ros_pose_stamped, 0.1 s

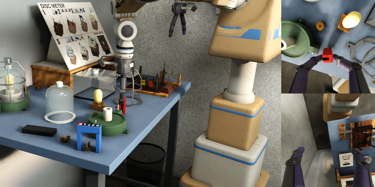R 384 -140 235, 0 0 -100, 0 100 0, 126, tips 0 -74 146, 0 74 147. L 283 443 64, 0 0 -100, 58 -82 0, 20, tips 0 18 145, 0 -19 146. Base. Camera -308 1256 413, 51 -80 -31, -83 -55 5
right_pose: {position: {x: 0.3842, y: -0.1404, z: 0.2353}, orientation: {x: 0.000, y: -1.000, z: 0.001, w: 0.001}}
right_gripper: {position: 0.1261}
right_thumb: {thumb_x: 0.0000, thumb_y: -0.0744, thumb_z: 0.1461}
right_index: {index_x: 0.0000, index_y: 0.0736, index_z: 0.1467}
left_pose: {position: {x: 0.2830, y: 0.4433, z: 0.0635}, orientation: {x: -0.953, y: -0.302, z: 0.001, w: 0.000}}
left_gripper: {position: 0.0204}
left_thumb: {thumb_x: 0.0000, thumb_y: 0.0183, thumb_z: 0.1454}
left_index: {index_x: 0.0000, index_y: -0.0187, index_z: 0.1456}
base: {forward: 0.0000, left: 0.0000, turn_left: 0.000}

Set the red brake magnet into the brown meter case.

right_pose: {position: {x: 0.3841, y: -0.1405, z: 0.2353}, orientation: {x: 0.000, y: -1.000, z: 0.001, w: 0.001}}
left_pose: {position: {x: 0.2854, y: 0.4376, z: 0.1087}, orientation: {x: -0.954, y: -0.299, z: 0.001, w: 0.000}}
left_gripper: {position: 0.0057}
left_thumb: {thumb_x: 0.0000, thumb_y: 0.0056, thumb_z: 0.1405}
left_index: {index_x: 0.0000, index_y: -0.0016, index_z: 0.1387}
